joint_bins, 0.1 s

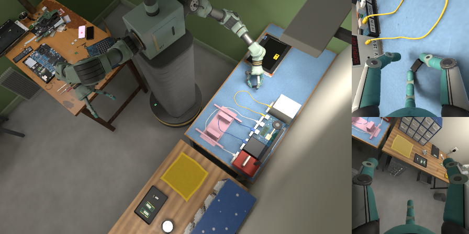R joints 140 29 72 133 27 133 49, 203 -513 453, 78 4 -63, 11 -99 8, 142, tips 0 -82 147, 71 41 147, -71 41 147. L joints 19 47 -27 74 96 -50 25, 553 373 27, 56 -42 -71, -80 -48 -35, 47, tips 0 31 147, 28 -16 147, -27 -16 147. Torso joints 485. Base. Camera 800 -374 1379, -31 12 -94, 63 77 -11

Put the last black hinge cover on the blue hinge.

128 128 128 128 128 128 128 255 128 128 128 128 128 128 128 128 128 128 128 128 128 128 128 128 65 128 126 128 126 129 128 130 129 128 128 128 128 128
